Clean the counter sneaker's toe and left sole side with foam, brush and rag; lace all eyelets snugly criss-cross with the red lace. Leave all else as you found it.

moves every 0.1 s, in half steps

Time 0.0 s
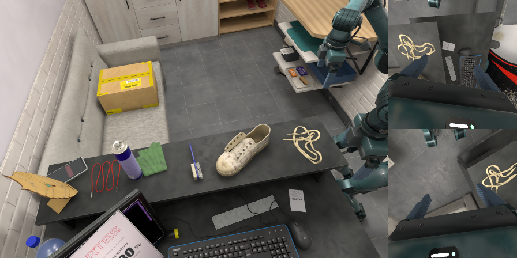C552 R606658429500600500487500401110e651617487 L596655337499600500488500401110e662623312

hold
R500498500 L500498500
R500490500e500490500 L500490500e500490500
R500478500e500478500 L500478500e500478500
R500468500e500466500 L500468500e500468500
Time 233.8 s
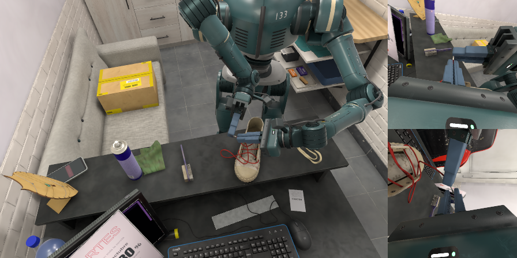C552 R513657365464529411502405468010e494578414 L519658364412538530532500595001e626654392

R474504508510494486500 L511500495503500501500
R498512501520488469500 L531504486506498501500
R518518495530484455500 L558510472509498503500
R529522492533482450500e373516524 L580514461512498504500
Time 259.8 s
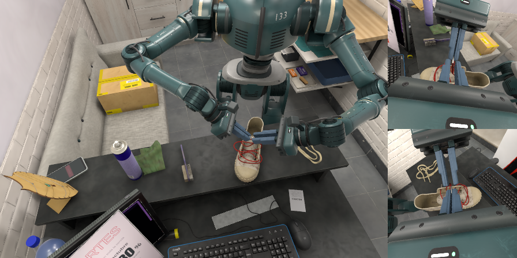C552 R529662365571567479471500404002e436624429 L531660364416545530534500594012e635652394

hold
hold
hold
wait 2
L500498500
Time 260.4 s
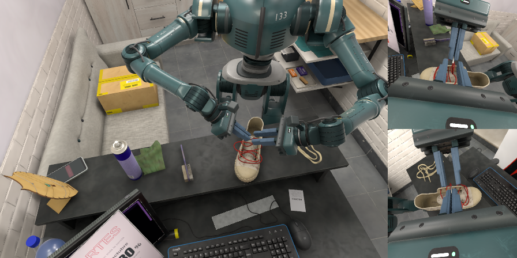C552 R529662365571567479472500404002e436624429 L531659364416545530534500594022e635652394

L500490500
L502484499
L502488499
hold
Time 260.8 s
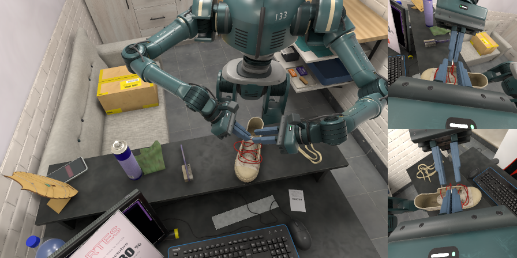C552 R529662365571567479472500404002e436624429 L532657364416545530534500594022e635651394

hold
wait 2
L501502502502500510490
L503506501508498522500
L504508499509496528500
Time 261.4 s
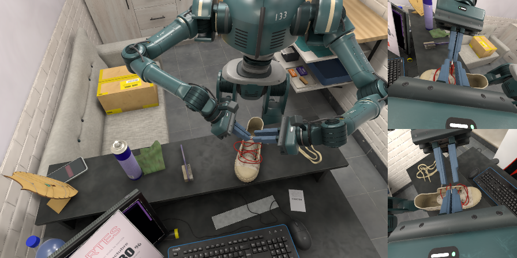C552 R529662365571567479472500404002e436624429 L532658364413538531533500594012e636654395

L503508501509496528500
L501510502509498523500
L498510501507498517500
L498506501
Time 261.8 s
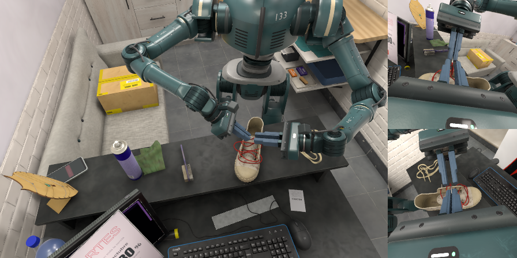C552 R529662365571567479472500404002e436624429 L532659364407520531531500595012e636661400

L500502500499500503500
L500500500
L500502500500500500488
hold
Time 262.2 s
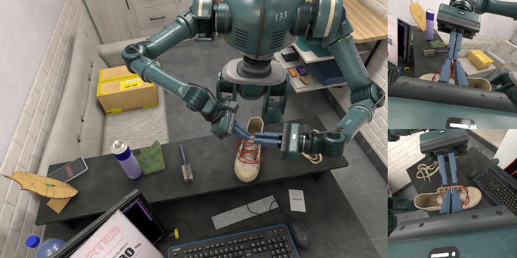C552 R529662365571567479472500404002e436624429 L532660364407519531531500595008e636662401

L500500500
hold
hold
hold
R500500500500500500512
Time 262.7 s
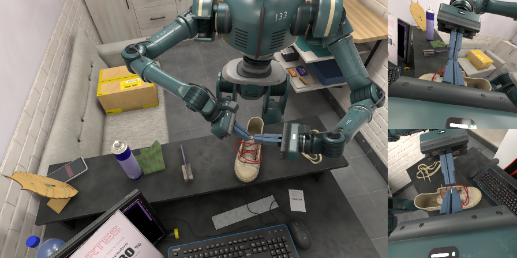C552 R529662365571567479472500404002e436624429 L532660364407519531531500595001e636662401

hold
hold
hold
hold
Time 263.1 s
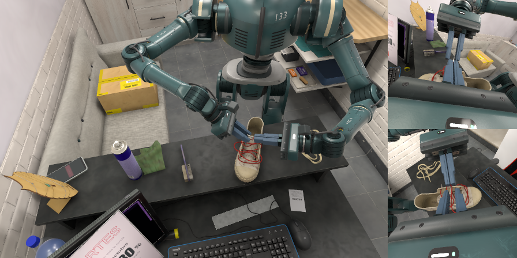C552 R529662365571567479472500404014e436624429 L532660364407519531531500595001e636662401

hold
hold
hold
R491498504
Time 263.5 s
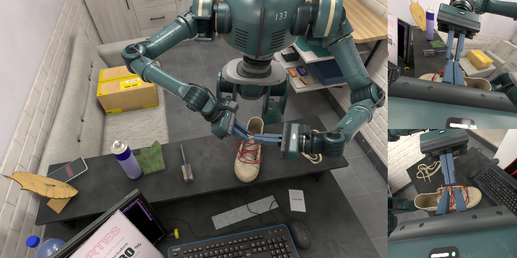C552 R529662365571567479472500404014e436624429 L532660364407519531531500595001e636662401

R474496508
R464508515503502493496 L499502498500502493500
R466532518507506483500 L497508495499502481500
R473552521510508476500 L494512492499504471500
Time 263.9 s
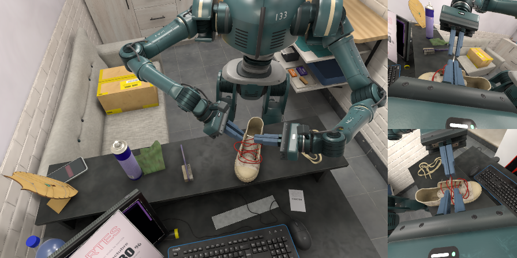C552 R523664368575563479471504404010e432627435 L532661364408525532532498595001e635660399

R478560520512508475500 L496514491499504467500
R487554516510508479500 L496512491499504467500
R502544506505504487500 L499512491499504467500
R513532498501502494500 L499512491498504465500
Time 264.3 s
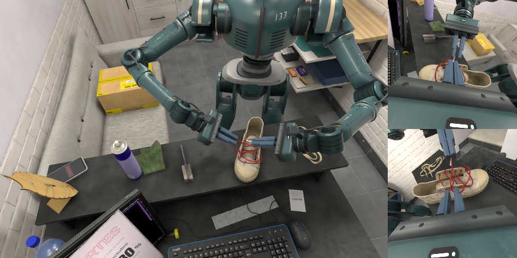C552 R520676371583553479467515407010e430637442 L531663362418547534534491594001e632652393

R519526496e511508488 L498514490498504465500e475454474
R516518499 L499524491499502471500
R509508499 L501538497498502480500
L503546505499502488500
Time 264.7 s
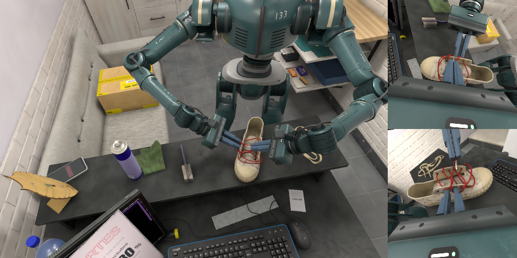C552 R523680370583552479467515407010e431639440 L531669360431564535533485593001e627645388

L506538513
L508524522
L509510528
L505502525
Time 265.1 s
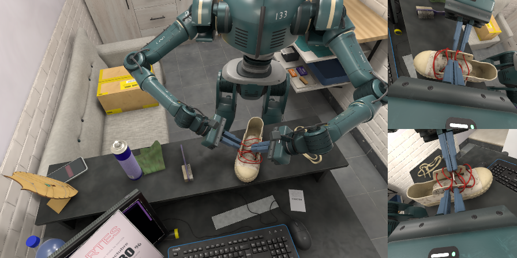C552 R523680370583552479467515407010e431639440 L532675364432565535533485593001e630648390

L497498517
L494498509
hold
hold
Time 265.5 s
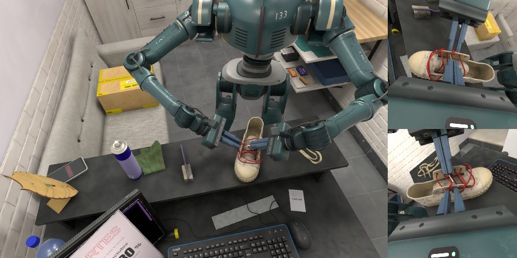C552 R523680370583552479467515407010e431639440 L532674367432565535533485593001e631648391

hold
hold
hold
hold
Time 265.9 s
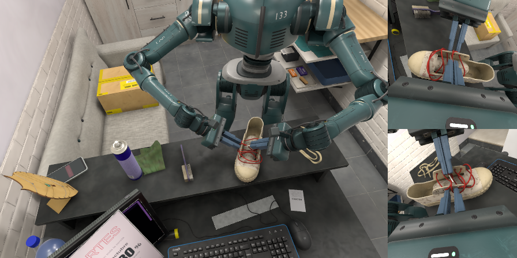C552 R523680370583552479467515407010e431639440 L532674367432565535533485593001e631648391

hold
hold
R488490508
R476480514 L499496498
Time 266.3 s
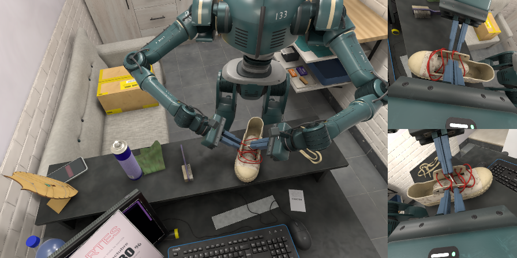C552 R522679371583552479467515407010e431638441 L532674367432565535533485593001e631648391

R473476517 L501478497500496500500
R477482513 L502456492500494500500
R488490508 L501440477499488498500
R497496502 L497436461500484500500
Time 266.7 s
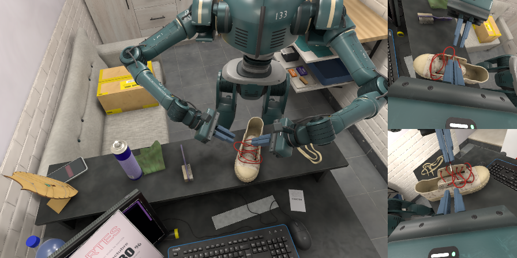C552 R518675374583552479467515407010e428636445 L532666364431565531528485595001e631645390

L484450435500480500500
L472468415500476500500
L468480405500474500500
L468484401500474500500
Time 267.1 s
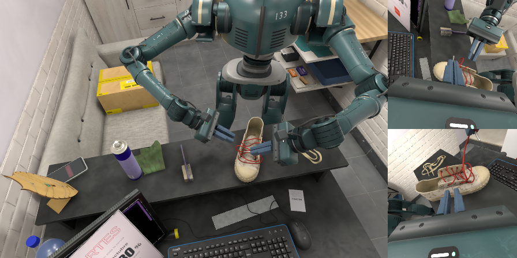C552 R518675374583552479467515407010e427636445 L527658348426565520512484598001e623639385

L468486401500474500500
L470490411497476499500
L488510462497492499500
L506532520500510500500
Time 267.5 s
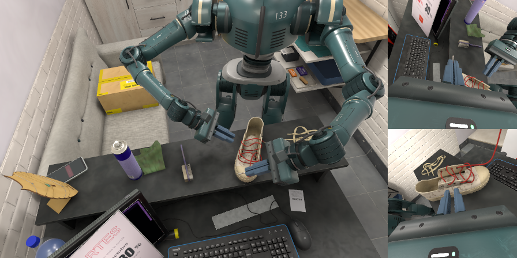C552 R518675374583552479467515407010e427636445 L521655331425565509498485599001e612634383

L522542560500522500500
L529536580498530501500
L528526585500532500500
L523518579500532500500
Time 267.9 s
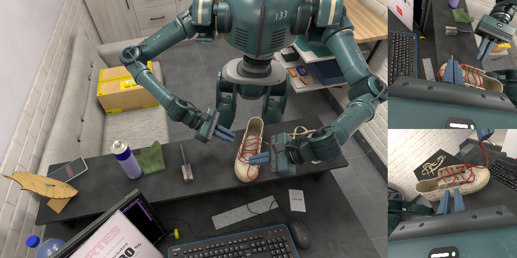C552 R518675374583552479467515407010e428636445 L527664347428565523518485597001e621641385

L519512562500528500500
L515508546503522501500
L510502525
L503500508500504500500
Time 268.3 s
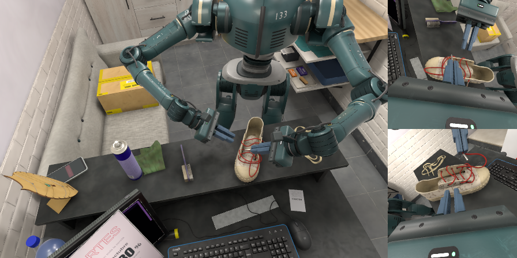C552 R518675374583552479467515407010e428636445 L530666357432565534533485593001e624643387

hold
hold
hold
hold
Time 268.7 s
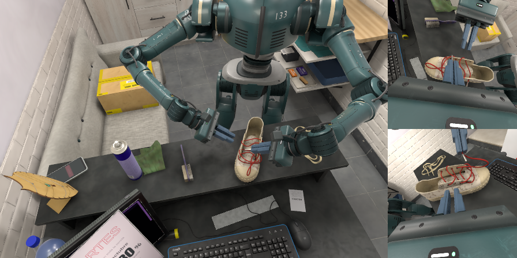C552 R518675374583552479467515407010e428636445 L530666357433565535533485593001e624643387

hold
hold
hold
hold
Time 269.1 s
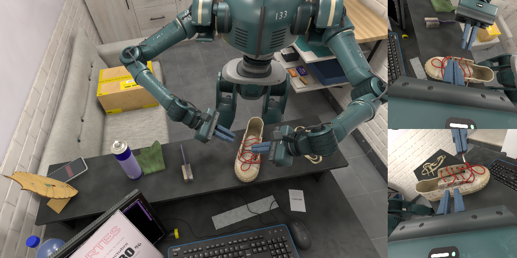C552 R518675374583552479467515407010e428636445 L530666357433565535533485593001e624643387

hold
hold
hold
hold
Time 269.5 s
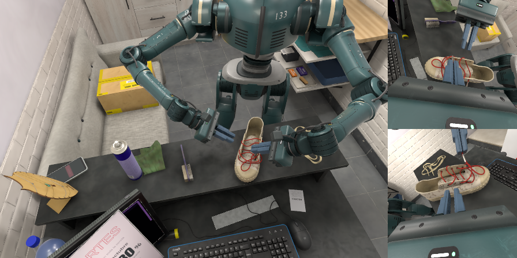C552 R518675374583552479467515407010e428636445 L530666357432565535533485593001e624643387

hold
hold
hold
R506502491501498502500 L504510517500498500500
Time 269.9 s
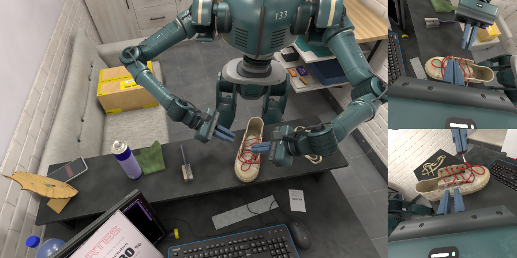C552 R518675374583552479467515407010e428636445 L530666357432565535533485593001e624643387

R515504483502496503500 L509520530500496500500
R521512485 L510536525
R520518491501500502500 L507544514
R517520496 L506534520
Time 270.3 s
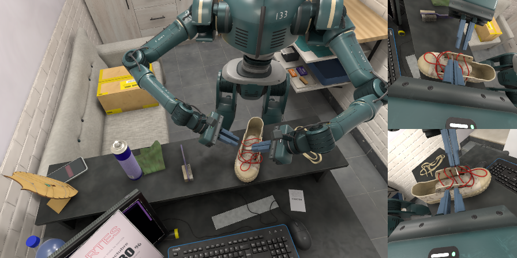C552 R521677371582554481468515406010e431637440 L532673362432565533532485594001e629647390

R515518497 L507516527
R509512499 L502502523
L496500515
L496498508
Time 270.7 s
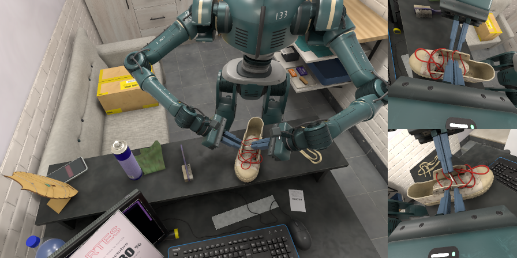C552 R523680370582554481468515406010e432638439 L533674366432565533532485594001e631649391

hold
L500500500
hold
hold
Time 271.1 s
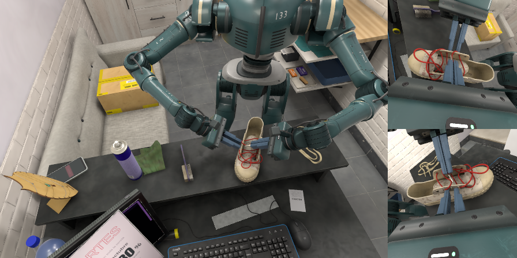C552 R523680370582554481468515406010e432638439 L532674367432565533532485594001e631649391

hold
L497502492501500502500
L494504485503500505500
L496510491505500511500
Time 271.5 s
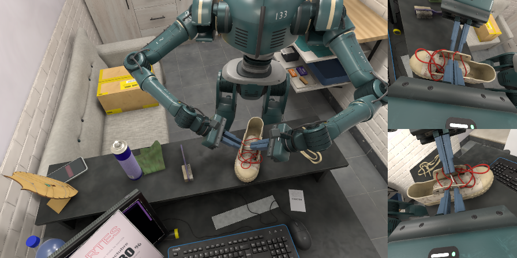C552 R523680370582554481468515406010e432638439 L531675365431564534532484593001e630649391

L500514500506500515500
L504508509
L504502512502500503500
L501500509
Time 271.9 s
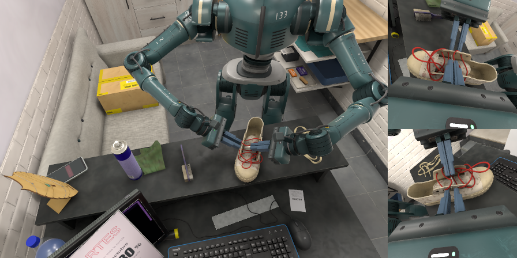C552 R523680370582554481468515406010e432638439 L532676366427558536533484593001e631652393

R500500500
L501500502
hold
hold
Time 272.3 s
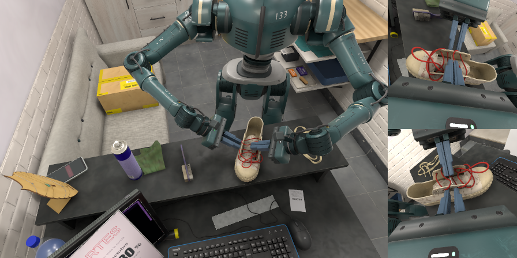C552 R523680370582554481468515406010e432638439 L532676367427557536533484593001e632653393

hold
hold
hold
hold
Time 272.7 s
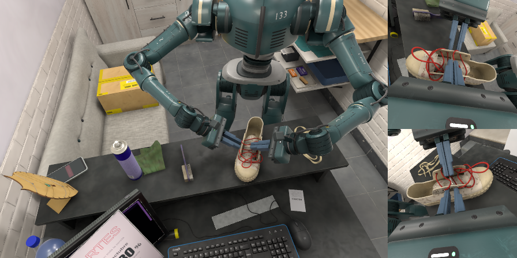C552 R523680370582554481468515406010e432638439 L532676367427557536533483593001e632652393

hold
hold
hold
hold
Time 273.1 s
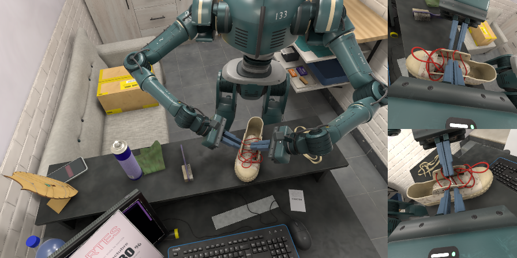C552 R523680370582554481468515406010e432638439 L532676367427557536533484593001e632652393

L501500502500508500500
L501500502500518500500
L499500503500518500500
L499500503500512500500
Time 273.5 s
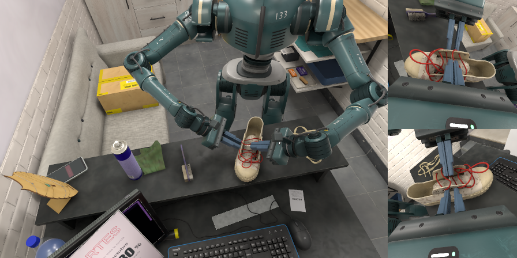C552 R523680370582554481468515406010e432638439 L532676367430557542541484590001e628652392

L501500502500506500500
hold
hold
hold
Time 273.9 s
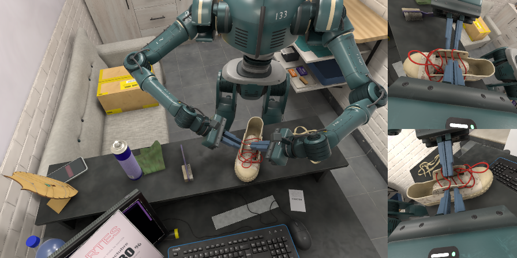C552 R523680370582554481468515406010e432638439 L532677367432557545544484588001e627652392

hold
hold
hold
hold
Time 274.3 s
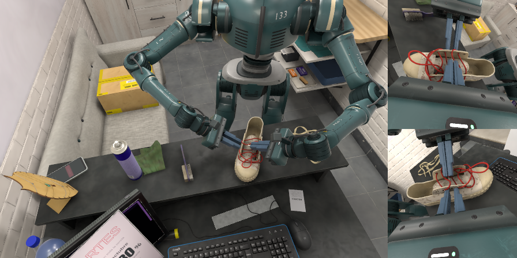C552 R523680370582554481468515406010e432638439 L532676367432557545544484588001e627652392

hold
R502500499
R503498501
L497500499
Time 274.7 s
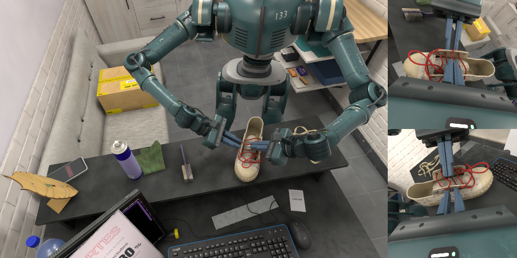C552 R524680370582554481468515406010e432638439 L532676367432557545544484588001e627652392

L494500502
L494500502
L494500502
L496500501
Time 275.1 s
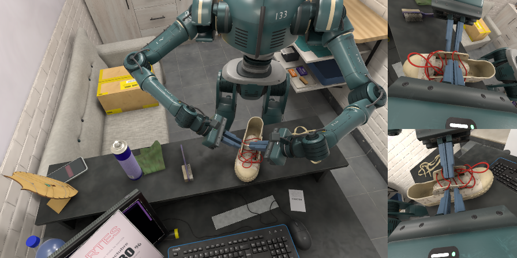C552 R524680370582554481468515406010e432638439 L531676368432557545544484588001e627652391

L494502502
L494502502
L492502503
L488502504
